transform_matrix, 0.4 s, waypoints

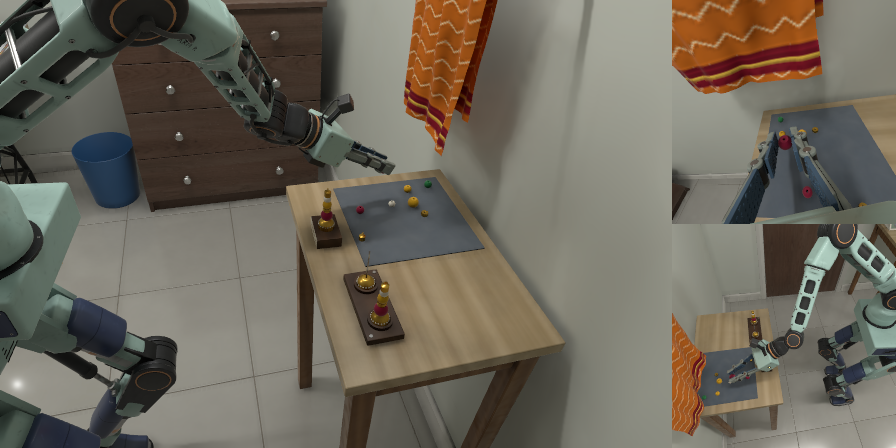R 666 248 110, 81 24 -54, 30 -95 2, 22. Base. Camera 441 -561 653, 13 75 -65, 99 -13 5
matrix: 0.509 0.297 0.808 0.666 0.177 -0.955 0.239 0.248 0.843 0.022 -0.538 0.110; gripper: 0.022
base: 0.000 0.000 0.000

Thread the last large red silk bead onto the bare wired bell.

matrix: 0.526 0.217 0.823 0.641 0.133 -0.976 0.172 0.165 0.840 0.019 -0.542 0.142; gripper: 0.018
